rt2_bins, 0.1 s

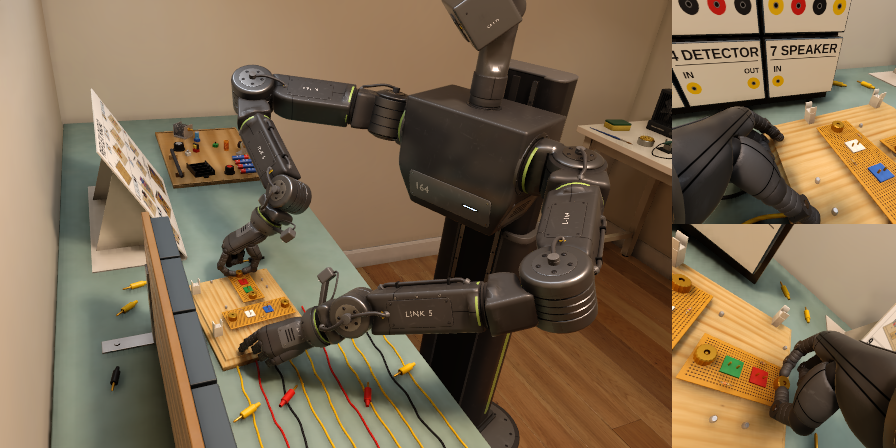R 460 -251 23, 0 0 -100, 81 -58 0, 3, tips 13 29 90, 18 52 92, 5 37 53, -8 36 47, -18 35 43. L 552 -56 26, -19 -62 -76, -95 30 -1, 57, tips 13 11 103, 13 -81 106, 5 -36 62, -9 -33 56, -18 -33 51. Base. Camera 1036 514 679, -65 -58 -48, -69 72 8

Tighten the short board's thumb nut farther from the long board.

0 128 128 128 128 128 128 240 128 128 128 128 129 128 128 128 128 128 128 128 128 128 128 128 128 128 128 128 128 85 128 128 128 128 128 128 128 128 128 128 128 128 128 128 128 128 128 128
